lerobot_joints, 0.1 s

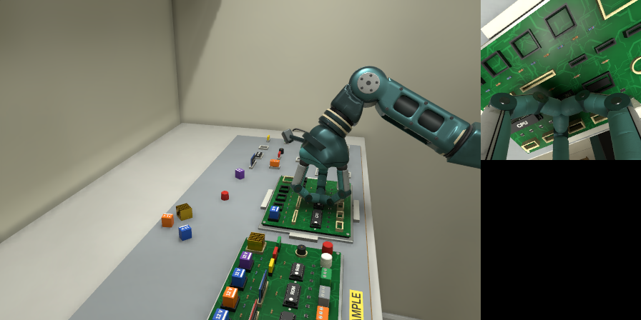R joints 28 1 114 26 -84 142, 409 -120 28, 2 0 -100, -97 -26 -2, 0, tips 0 -6 135, 6 4 134, -6 4 135. Torso joints 711. Base. Camera 560 524 388, 1 -92 -38, -100 -1 0
{"j1.pos": 28.1, "j2.pos": 1.3, "j3.pos": 114.3, "j4.pos": 26.5, "j5.pos": -83.9, "j6.pos": 141.6, "grip.pos": 0, "thumb_x.pos": 0.0, "thumb_y.pos": -6.1, "thumb_z.pos": 134.6, "index_x.pos": 6.3, "index_y.pos": 3.7, "index_z.pos": 134.5, "middle_x.pos": -6.1, "middle_y.pos": 3.5, "middle_z.pos": 134.6, "t1.pos": 710.6, "forward.pos": 0.0, "left.pos": 0.0, "turn_left.pos": 0.0}

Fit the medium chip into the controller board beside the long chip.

{"j1.pos": 28.0, "j2.pos": 1.5, "j3.pos": 114.1, "j4.pos": 26.0, "j5.pos": -84.7, "j6.pos": 141.9, "grip.pos": 3, "thumb_x.pos": 0.0, "thumb_y.pos": 6.5, "thumb_z.pos": 125.2, "index_x.pos": -11.1, "index_y.pos": -6.3, "index_z.pos": 119.7, "middle_x.pos": 11.8, "middle_y.pos": -6.9, "middle_z.pos": 119.2, "t1.pos": 709.6, "forward.pos": 0.0, "left.pos": 0.0, "turn_left.pos": 0.0}
